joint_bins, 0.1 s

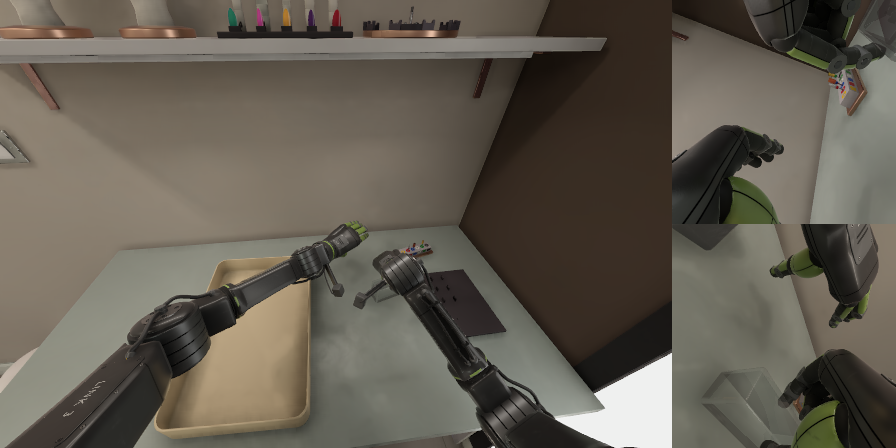R joints 21 19 -23 111 -3 -88 -1, 515 -233 62, 12 -45 -88, 97 26 0, 21, tips 15 21 124, 15 69 125, 6 44 69, -10 40 61, -21 40 55. L joints 62 2 -82 52 -165 6 -162, 661 -142 76, 66 -23 -71, -23 84 -49, 96, tips 15 12 123, 21 -106 124, 4 -106 125, -13 -107 122, -28 -104 102. Torso joints 448. Base. Head -8 38. Camera 109 -14 609, 77 -11 -62, -14 -99 0

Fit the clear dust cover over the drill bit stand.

130 128 129 130 129 125 127 15 128 128 128 128 128 128 128 128 128 128 128 128 128 128 127 128 128 128 128 128 128 128 255 128 128 128 128 128 128 128 128 128 128 128 128 128 128 128 128 128 128 128 128 128
